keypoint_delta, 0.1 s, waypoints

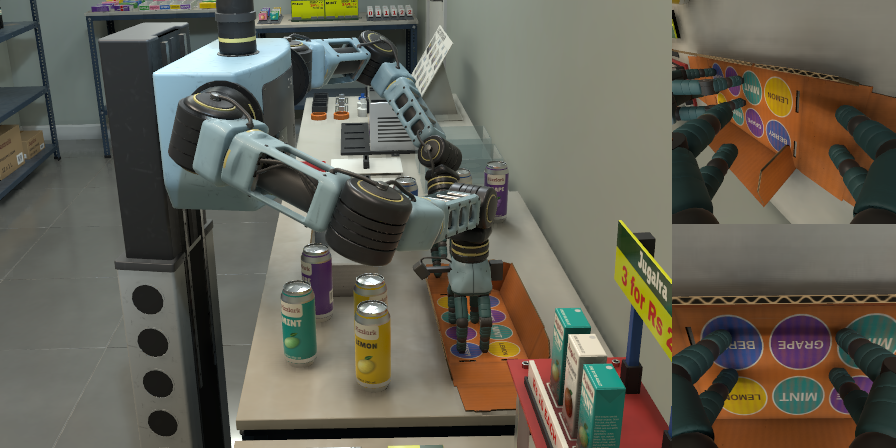R 199 682 1249, 1 100 0, -1 0 100, 80, tips 18 -49 131, 19 48 131, -19 47 131, -19 -48 131. L 193 642 1443, 2 71 -70, -1 70 71, 80, tips 19 48 131, 19 -48 131, -19 -48 131, -19 47 131. Base. Camera 699, -1 36 93, 100 3 0

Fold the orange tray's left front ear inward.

R499510499499500515499500485t500503500i500497501m500501500r500501500 L466503488497501496497490495t500500500i500500500m500501500r500500500 B500500500
